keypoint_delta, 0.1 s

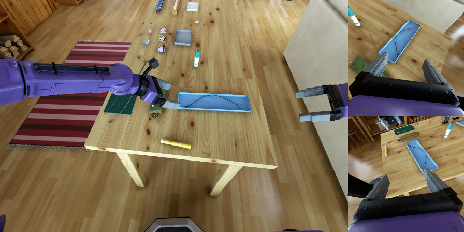R 428 447 372, -81 53 24, 28 0 96, 94. L -9 484 451, 74 61 27, 33 1 -94, 94. Camera 635, 0 81 59, 100 0 0

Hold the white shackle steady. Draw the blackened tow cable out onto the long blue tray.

R501500500498500496501500505 L495495496500500493499501502
